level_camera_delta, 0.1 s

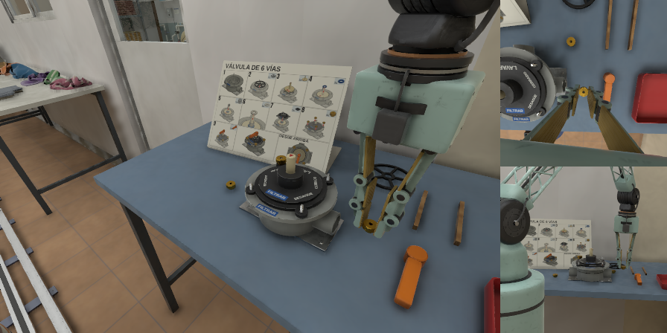R 194 314 304, -1 100 0, 71 1 -71, 22. Base. Camera 406, -3 54 84, 100 6 0

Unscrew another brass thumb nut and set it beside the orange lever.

R513524497500540499490 B500500500
